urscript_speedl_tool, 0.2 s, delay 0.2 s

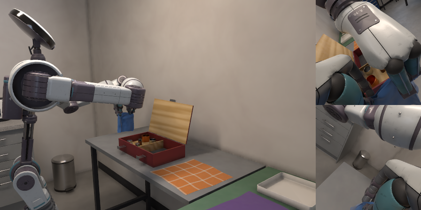R -300 417 1946, 1 100 0, -62 0 78, 0, tips 21 45 152, 29 65 154, 6 66 154. L -226 417 2006, 0 100 1, -61 -1 80, 0, tips 22 -48 152, 29 -68 154, 6 -65 153. Base. Camera 1493, 0 18 98, 100 3 0

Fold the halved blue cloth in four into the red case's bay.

speedl(in_tool([-0.004, -0.010, -0.019, 0.00, 0.00, 0.00]), a=5) # right
rq_move(255) # right
set_thumb([0.000, 0.000, 0.000]) # right
set_index([0.000, 0.000, 0.000]) # right
set_middle([0.000, 0.000, 0.000]) # right
speedl(in_tool([0.001, -0.013, -0.016, 0.00, 0.00, 0.00]), a=5) # left
rq_move(255) # left
set_thumb([0.000, 0.000, 0.000]) # left
set_index([0.000, 0.000, 0.000]) # left
set_middle([0.000, 0.000, 0.000]) # left
set_base([0.000, 0.000, 0.00])
